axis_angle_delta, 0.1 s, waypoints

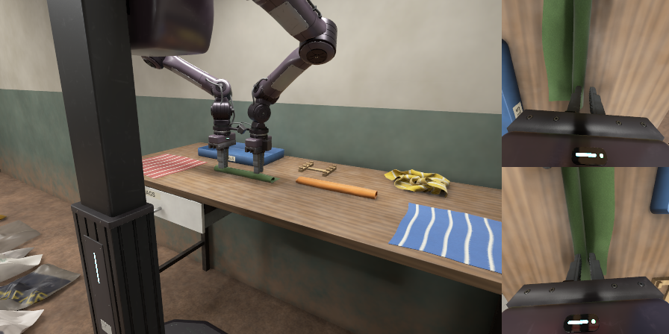R 418 -71 887, 0 0 -100, 100 1 0, 15. L 392 76 887, 0 0 -100, -100 -1 0, 15. Base. Camera -459 -627 1202, 80 54 -28, 56 -83 0

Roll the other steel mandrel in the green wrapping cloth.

right position: -0.1 0.0 -0.3; rotation: 0.77 0.60 -0.20 0.4
left position: 0.0 0.0 -0.1; rotation: 0.50 0.78 -0.36 0.5; gripper: 1.5
base: 0.0 -0.1 0.0
